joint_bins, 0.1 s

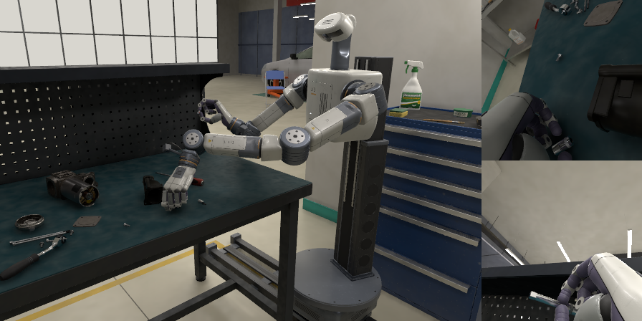R joints 46 21 -67 107 -71 -90 90, 608 -105 1056, 96 -28 -7, 0 -26 97, 0, tips 16 38 106, 19 53 108, 7 45 63, -10 43 56, -22 42 51. L joints 66 11 -58 47 20 -82 75, 756 196 799, 0 0 -100, -71 -70 1, 11, tips 17 -29 107, 17 -66 108, 6 -44 74, -10 -40 66, -21 -39 60. Torso joints 618. Base. Camera 912 1242 1283, -32 -90 -30, -94 34 0

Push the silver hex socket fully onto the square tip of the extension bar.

128 128 128 128 128 128 128 0 128 128 128 128 128 128 128 128 128 128 128 128 128 128 128 127 127 128 126 128 130 128 29 128 128 128 128 128 128 128 128 128 128 128 128 128 128 128 128 128 128 128
